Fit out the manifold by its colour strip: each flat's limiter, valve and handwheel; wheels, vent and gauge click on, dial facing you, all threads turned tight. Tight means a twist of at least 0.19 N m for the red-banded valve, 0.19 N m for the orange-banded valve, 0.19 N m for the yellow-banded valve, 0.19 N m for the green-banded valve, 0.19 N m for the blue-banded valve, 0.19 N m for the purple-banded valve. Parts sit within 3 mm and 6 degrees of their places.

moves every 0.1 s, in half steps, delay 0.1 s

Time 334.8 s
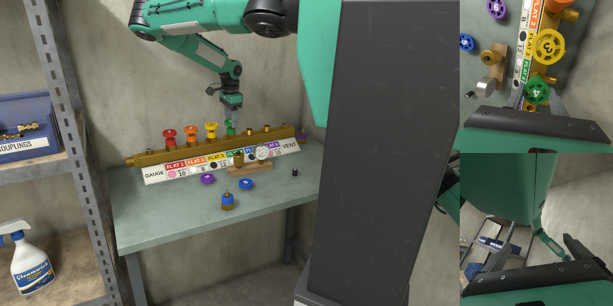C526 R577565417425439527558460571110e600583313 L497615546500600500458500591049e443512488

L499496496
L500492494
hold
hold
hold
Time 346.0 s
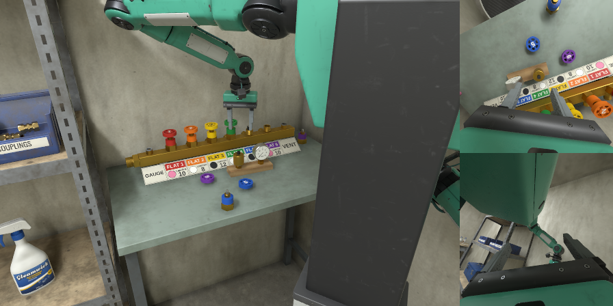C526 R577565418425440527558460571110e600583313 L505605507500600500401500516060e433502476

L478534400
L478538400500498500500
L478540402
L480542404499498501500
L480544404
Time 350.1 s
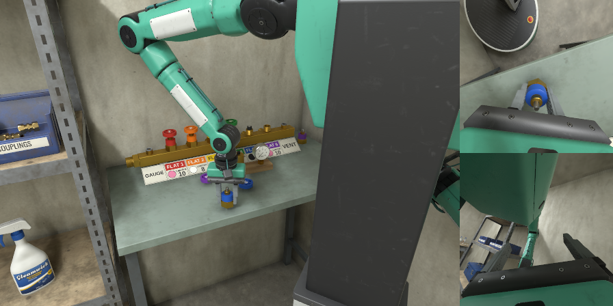C526 R577565418425440527558460571110e600583313 L493644458500600499401500511038e438519481

L516438558500478500500
L519440575501474501500
L522444583501472501500
L522448586500472500500
L522450589500474500500
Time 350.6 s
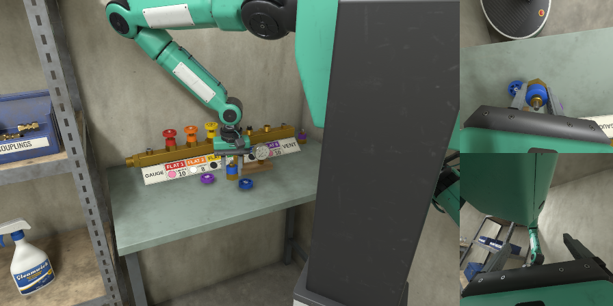C526 R577565418425440527558460571110e600583313 L498629477500600499401500488038e434507477

L523452590500474500500
L524454592500472500500
L523456590501472499500
L522458592503472500500
L523460593501472501500
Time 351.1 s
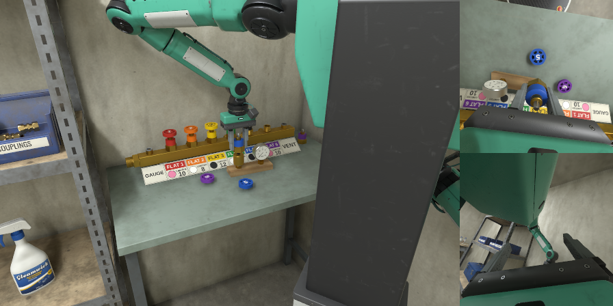C526 R577565418425440527558460571110e600583313 L503617502500600499407500463038e434505477

L523464593500472500500
L523466596500472500500
L523470596501472501500
L524472595501472501500e531514542
L524480595501474499500e536514544
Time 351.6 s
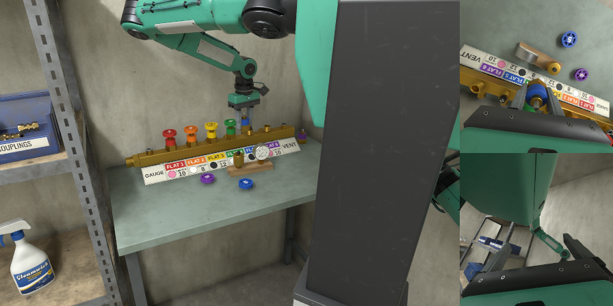C526 R577565418425440527558460571110e600583313 L510609528500600499420499440038e439510484

L523486599503474500500
L520502588501474501500
L519514572501478501500
L513526547501482499500
L506530523501486499500
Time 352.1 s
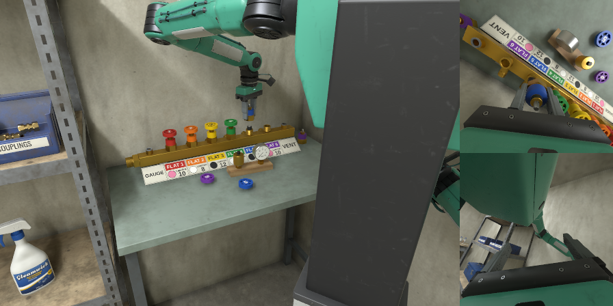C526 R577565418425440527558460571110e600583313 L515610552500600499435499424038e450516496

L501524507
L500510500501498501500
hold
hold
hold
hold
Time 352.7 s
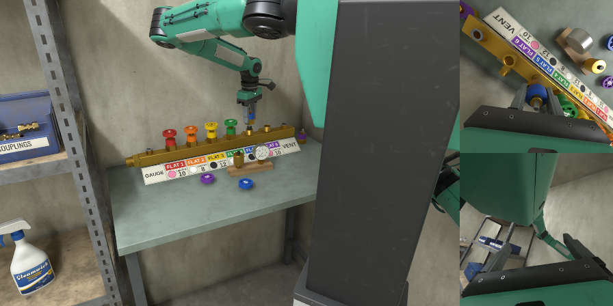C526 R577565418425440527558460571110e600583313 L516615554500600499439499420038e453518498

L500494494
hold
hold
L501496496
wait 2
L500512497
L500528497
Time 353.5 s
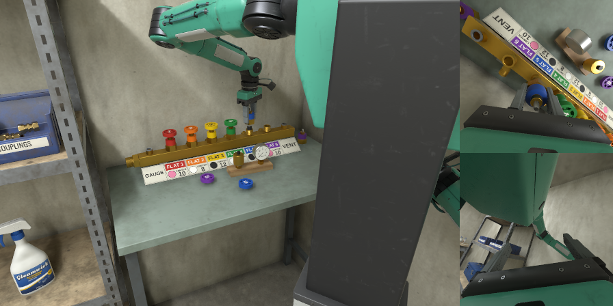C526 R577565418425440527558460571110e600583313 L516614554500600499439499420038e453518498

L500528497
L499518499
L501512499
L501512496
hold
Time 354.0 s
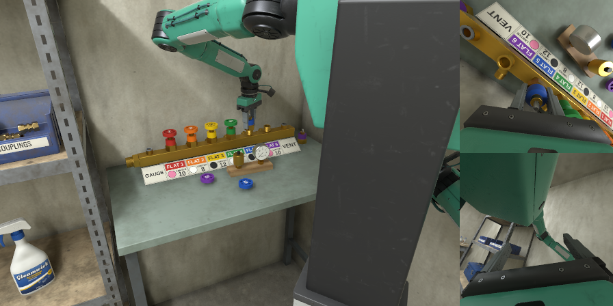C526 R577565418425440527558460571110e600583313 L515621554500600499439499420038e455521499

hold
hold
L500506497
L500514497
L501514499
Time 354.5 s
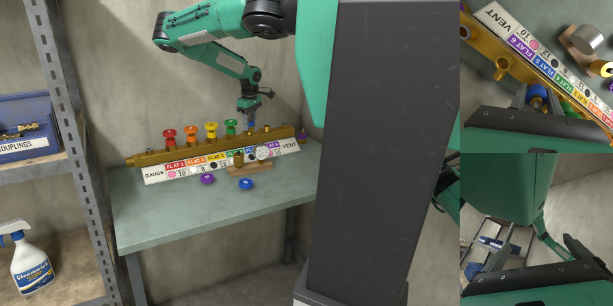C526 R577565418425440527558460571110e600583313 L515623554500600499439499420038e455522499

L501508499500506500500
L501502496500544500500
L501500496500586500500
L501500496500606500500e503496503
L501500496500610500500
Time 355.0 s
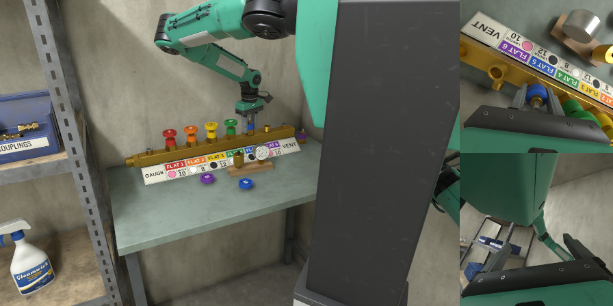C526 R577565418425440527558460571110e600583313 L515626554500600499418500443038e456523500

L501500496500610500500
L501500496500610500500
L500500494500610500500e503498503
L500500494500610500500
L500500494500610500500
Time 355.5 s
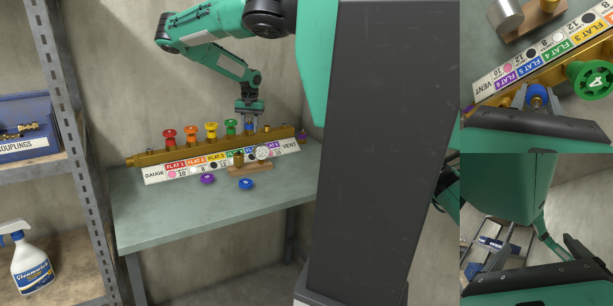C526 R577565418425440527558460571110e600583313 L516626554500600500408500540038e457522500

L500500494500610500500e504498504
L500500494500610500500
L500500494500610500500
L499500496500610500500
L499500496500608500500e503494506
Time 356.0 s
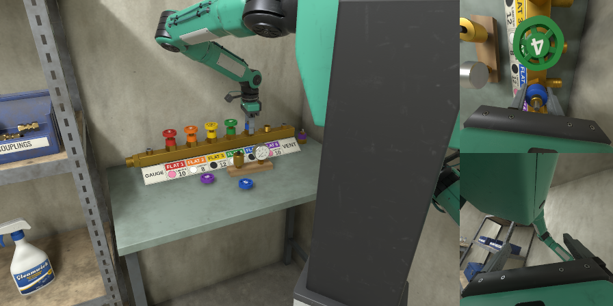C526 R577565418425440527558460571110e600582313 L516626554500600500487500599038e457521501

L500500497500608500500
L500500497500610500500
L500500497500610500500
L500500497500610500500
L500500497500610500500e504496504
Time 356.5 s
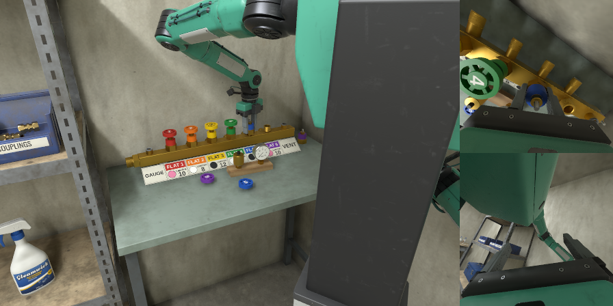C526 R577565418425440527558460571110e600583313 L516626554500600499577500563038e457521501

L500500497500608500500
L500500497500608500500
L501500496500602500500
L501500496500566500500
hold
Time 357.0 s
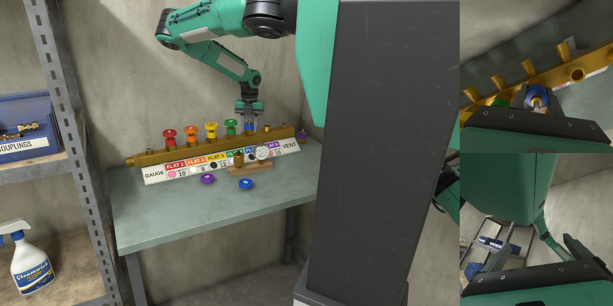C526 R577565418425440527558460571110e600583313 L515626554500600499595500470038e457520501

hold
hold
L500496497500500500500
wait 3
L501498499500500500514
hold
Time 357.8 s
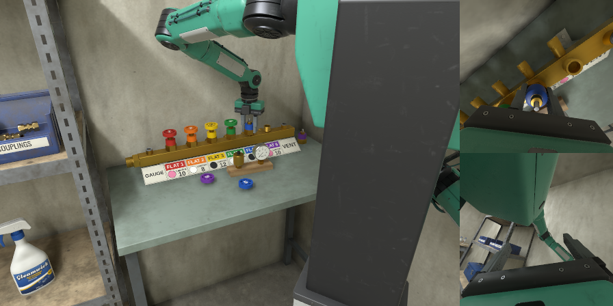C526 R577565418425440527558460571110e600583313 L515626554500600499591499459038e457520501

hold
hold
L501498496500482500500
L501498496501442501500
L501500496501408501500
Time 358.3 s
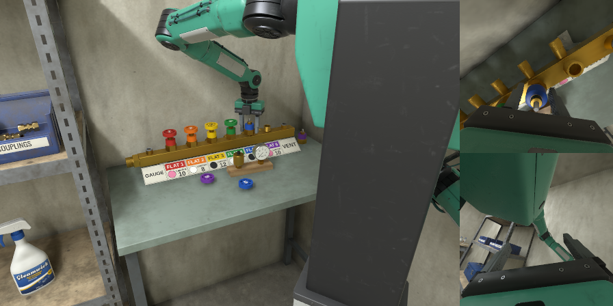C526 R577565418425440527558460571110e600583313 L516626554500600499595500470052e457520501

L501500496500394500500
L501498499500392500500e501500501
L500498497500392500500
L501496499500392500500
L500496497500392500500
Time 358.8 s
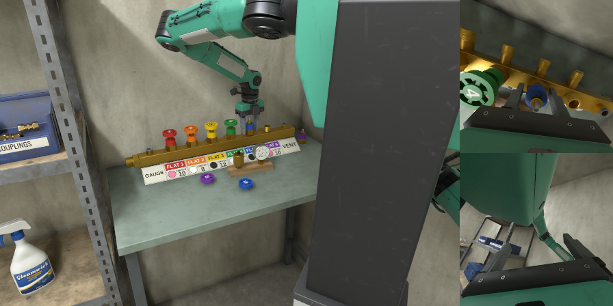C526 R577565418425440527558460571110e600583313 L516626554500600499578500562052e457521501

L500498497500392500500
L500498497500394500500e501498501
L500498497500394500500
L501496499501392501500
L500498497500392500500
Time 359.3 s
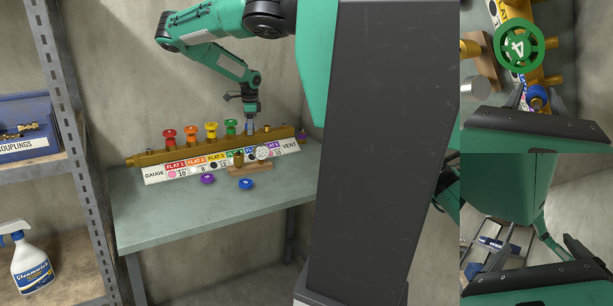C526 R577565418425440527558460571110e600583313 L516626554500600499499501600052e457522501

L501498496500392500500
L500498497500392500500
L501498499500394500500e501498501
L501496499500392500500
L503496497500392500500
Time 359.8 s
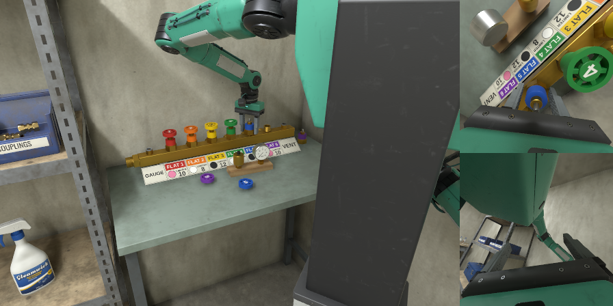C526 R577565418425440527558460571110e600583313 L515626554500600499415500553052e457523500

L501498496500392500500
L500496497501394501500
L499498496501394501500e500500500
L500498497500392500500
L501496499501390499500
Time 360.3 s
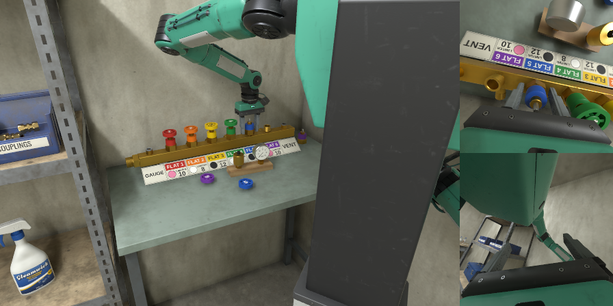C526 R577565418425440527558460571110e600583313 L516626553500600499415499448052e456524500

L501498499500392500500
L500498497500392500500
L500498497500394500500e500500500
L500496497501410501500
L501496499501450501500
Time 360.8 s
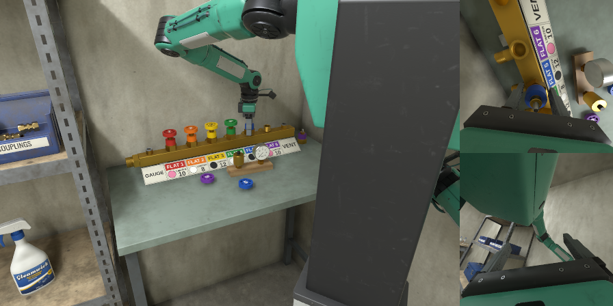C526 R577565418425440527558460571110e600583313 L515626554500600499489499401052e456525499

hold
hold
L501498496501500499476
hold
hold
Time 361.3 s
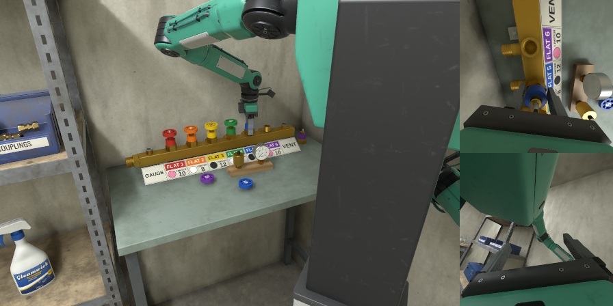C526 R577565418425440527558460571110e600583313 L516626554500600500511500401038e456525499

L501496496
L501496496500504500500
L501496496500536500500
L501496496499578501500
L501496496499604501500
L501496496499608501500e504496504
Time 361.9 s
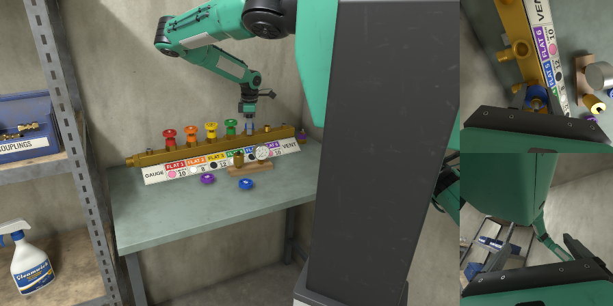C526 R577565418425440527558460571110e600583313 L516626554500600500483500401038e456525499

L501496496499608501500
L501496496499608501500
L501496496499608501500e503498503
L501496496499608501500
L501496496499608501500
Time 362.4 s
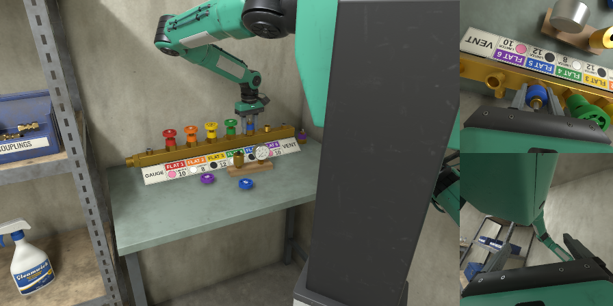C526 R577565418425440527558460571110e600582313 L516627554500600500407500462038e456524500

L501496496499608501500e506492508
L501496496501608501500
L501496496501608501500
L501496496501608501500
L501496496501606501500
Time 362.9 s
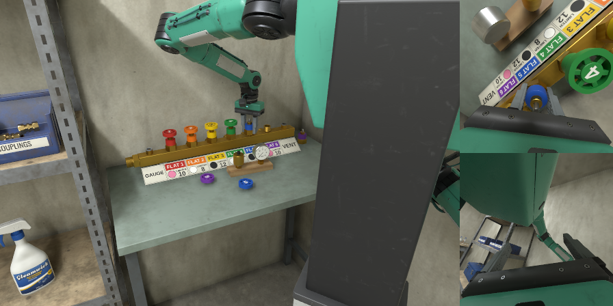C526 R577565418425440527558460571110e600583313 L516627554500600499419501558038e457522500

L501496496501608501500
L501496496501608501500e504494504
L501496496501608501500
L501496496500608500500
L501496496500608500500
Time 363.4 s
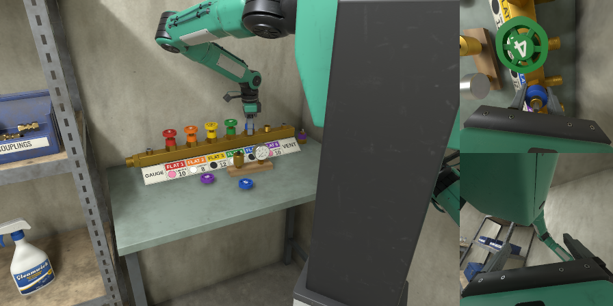C526 R577565418425440527558460571110e600582313 L516627554500600499505501600038e457522501

L501498496500608500500
L501498496500608500500e503496503
L501498496500608500500
L501498496500608500500
L501498496500610500500
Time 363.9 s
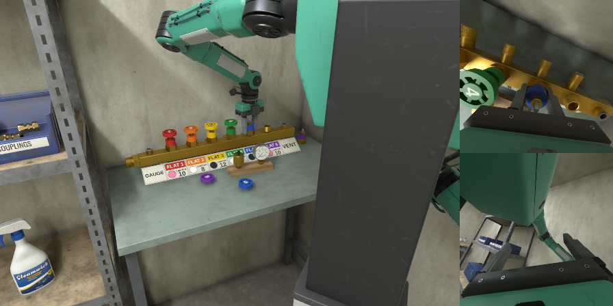C526 R577565418425440527558460571110e600582313 L516627554500600499587501549038e457521501

L501498496500608500500e501492504
L501498496500604500500
L501496496500572500500
L501496496500530500500
hold
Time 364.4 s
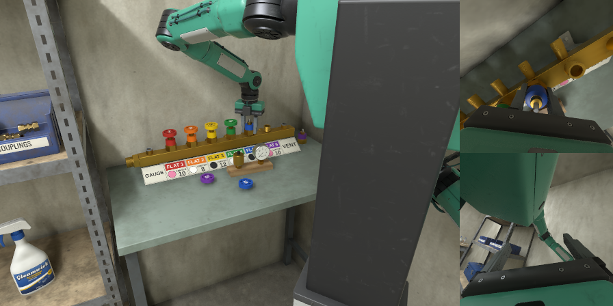C526 R577565418425440527558460571110e600583313 L516627554500600500593500462038e458520502

hold
L501496496500500500514
hold
hold
hold
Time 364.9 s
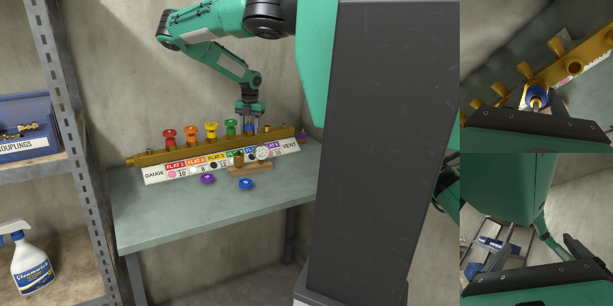C526 R577565418425440527558460571110e600583313 L516627554500600499591500459052e458520502

L500498500500496500500
L501498499500462500500
L500498497500420500500
L500498497500398500500
L500498497500392500500
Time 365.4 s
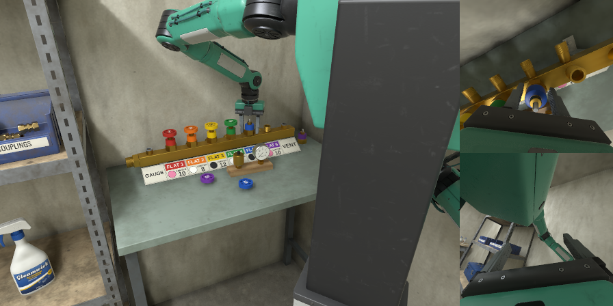C526 R577565418425440527558460571110e600583313 L516627554500600499599500487052e457521501

L501496499501392501500e501496501
L500498497501394501500
L501498499500394500500
L500498497500392500500
L500496497500392500500
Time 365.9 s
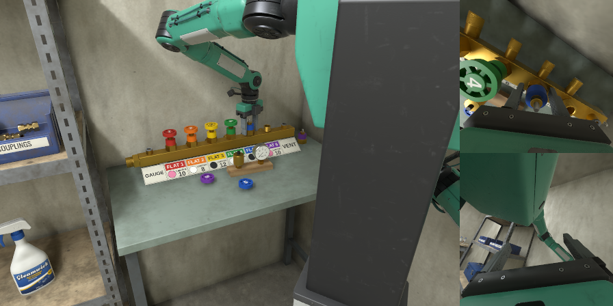C526 R577565418425440527558460571110e600583313 L516627554500600499564501577052e457522501

L501496496500394500500
L501498496500394500500e501498501
L500498497501392501500
L501496499501392501500
L501498496500392500500
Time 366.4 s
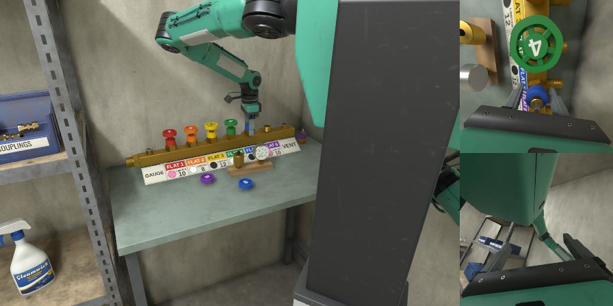C526 R577565418425440527558460571110e600583313 L516627554500600499470501595052e457522501

L500498497501392499500
L500498497500392500500e500500500
L501496499500392500500
L501496499500392500500
L500498497500392500500
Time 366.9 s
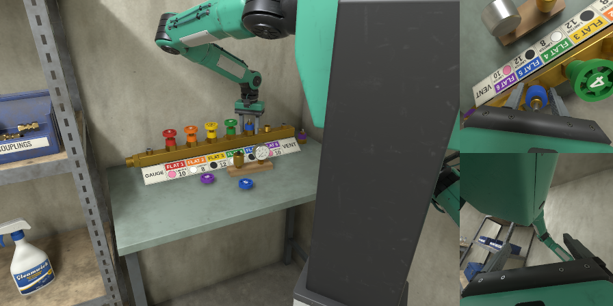C526 R577565418425440527558460571110e600583313 L516627554500600499403500525052e457523500

L500498497500392500500
L500498497501394501500e501500501
L500496497501394501500
L503496497501392499500
L501498499501392499500
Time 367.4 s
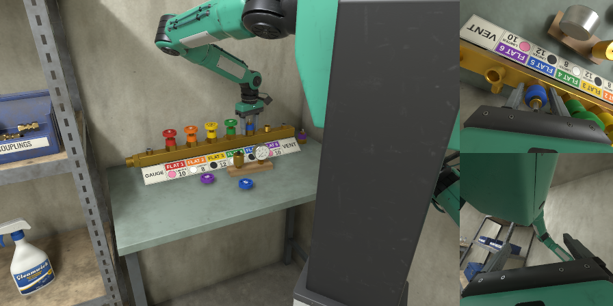C526 R577565418425440527558460571110e600583313 L515627554500600499427499432052e457524500

L500498497500392500500
L500498497500394500500e501500501
L501498496500428500500
L501496499500470500500
hold
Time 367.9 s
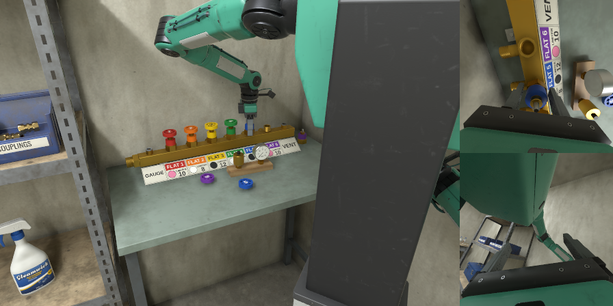C526 R577565418425440527558460571110e600583313 L516627554500600499508499400052e456525499

hold
L501498496500500500476
hold
hold
hold
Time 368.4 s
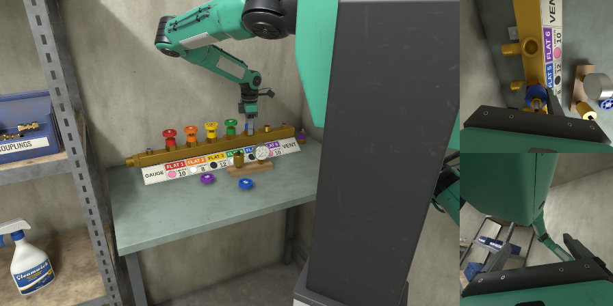C526 R577565418425440527558460571110e600583313 L516627554500600499511499401038e456525499

L500498497500504500500
L500498497500538500500
L500498497500580500500
L500498497500602500500
L501498496500606500500e503496503
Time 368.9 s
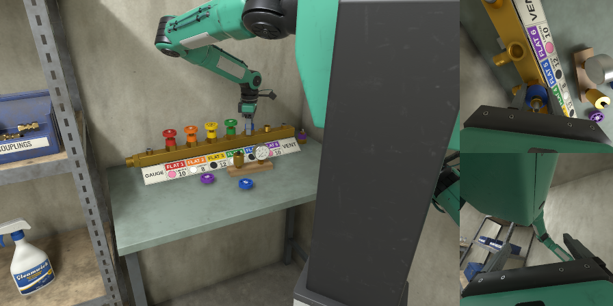C526 R577565418425440527558460571110e600583313 L516627554500600499472499404038e456525499

L501498496500608500500
L501498496500608500500
L501498496500608500500
L501498496500608500500e503492506
L501498496500606500500
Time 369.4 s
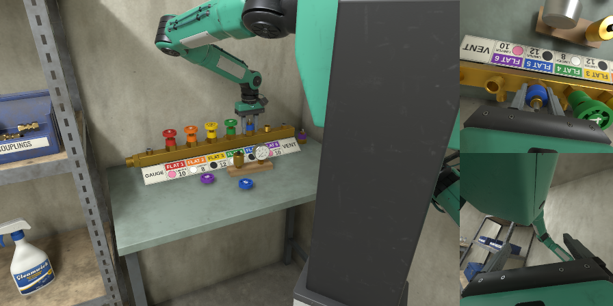C526 R577565418425440527558460571110e600582313 L516627554500600499404500472038e457524500

L501498496500608500500
L501498496500608500500
L501498496500608500500
L501498496500608500500
L500498497500608500500e504496504
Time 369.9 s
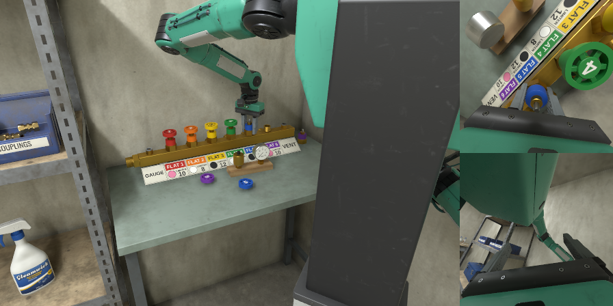C526 R577565418425440527558460571110e600583313 L516627554500600500424500566038e457523500

L500498497500608500500
L500498497500608500500
L500498497499608501500
L500498497499608501500e504496504
L500498497500608500500
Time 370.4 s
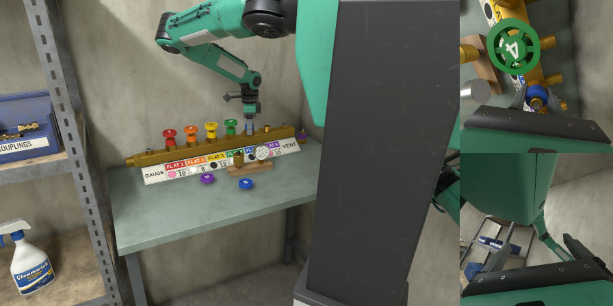C526 R577565418425440527558460571110e600582313 L516627554500600500515500599038e457522501

L500498497500608500500
L500498497500608500500
L500498497500606500500e503492506
L500498497499608501500
L501498496499608501500
